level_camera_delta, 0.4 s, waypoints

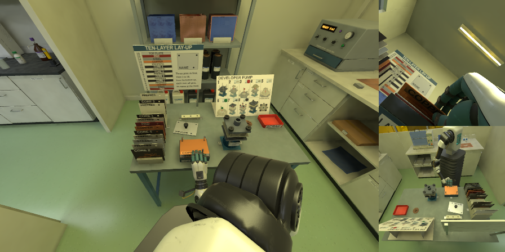R 27 630 402, -7 8 99, -10 -99 7, 1, tips 16 39 124, 21 55 126, 4 54 125, -12 54 121, -27 50 108. Base. Head -52 46. Camera 706, 0 72 70, 100 0 0

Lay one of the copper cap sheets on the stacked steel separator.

R500500490500500500506t500497500i500502500m500502500r500502500l500502500 B500500500
